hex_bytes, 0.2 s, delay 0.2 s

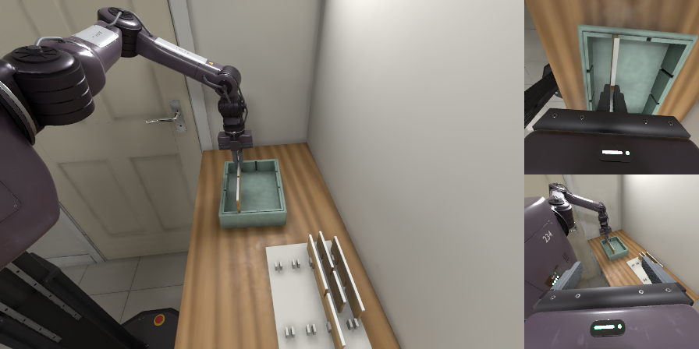R -237 119 30, 28 38 88, 95 0 -30, 110. L -94 520 673, 3 99 -12, 100 -3 4, 5. Base. Camera 635, -2 64 76, 100 2 0

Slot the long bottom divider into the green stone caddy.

800800800800800800000800800800800800800FFF800800800
